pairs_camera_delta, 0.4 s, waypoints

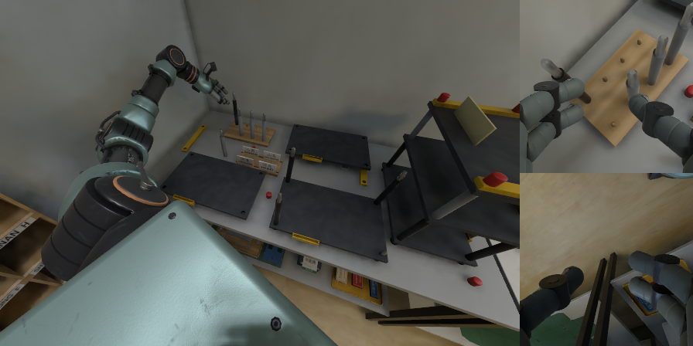R 344 574 473, 17 65 74, -61 -52 60, 36, tips 0 -27 145, 12 26 147, -12 26 147. L -150 -323 771, 58 17 80, 35 83 -43, 35, tips 0 27 145, 12 -25 147, -12 -26 147. Base. Head 40 50. Camera 1402, 0 -64 -77

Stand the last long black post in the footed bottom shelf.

R: position x=+0 y=+0 z=+0 rotation rx=+0.1 ry=+0.0 rz=+0.0 grip=+1 thumb thumb_x=+0 thumb_y=+0 thumb_z=+0 index index_x=+0 index_y=+0 index_z=+0 middle middle_x=+0 middle_y=+0 middle_z=+0 | L: position x=+10 y=-41 z=+43 rotation rx=+3.5 ry=-2.2 rz=-25.8 thumb thumb_x=+0 thumb_y=-1 thumb_z=+0 index index_x=+0 index_y=+0 index_z=+0 middle middle_x=+0 middle_y=+0 middle_z=+0 | base forward=+0 left=+0 turn_left=+0.0
